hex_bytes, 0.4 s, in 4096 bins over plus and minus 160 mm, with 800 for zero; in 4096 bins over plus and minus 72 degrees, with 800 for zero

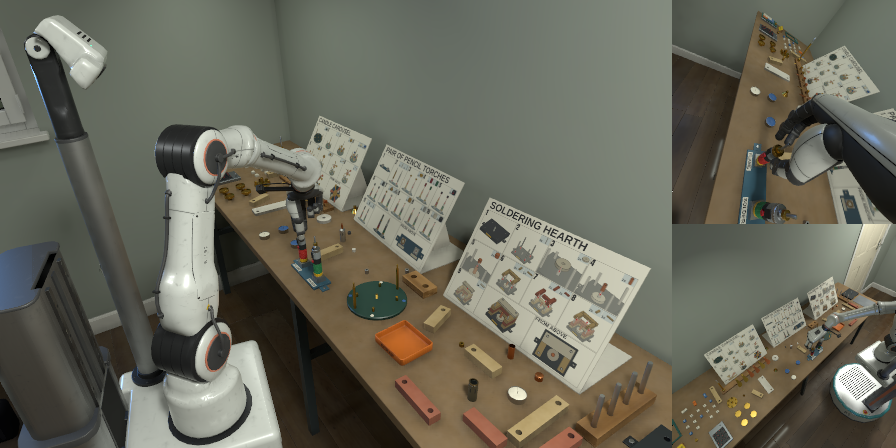R -154 692 1252, 0 100 1, -11 -1 99, 36, tips 22 38 176, 34 95 179, 9 95 178, -14 57 94, -31 55 84. Base. Camera 827, -3 48 88, 100 7 0

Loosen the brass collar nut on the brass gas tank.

7FE7FF7FB8077FC82EBBA800800800800800800800800800800800800800800800800800800
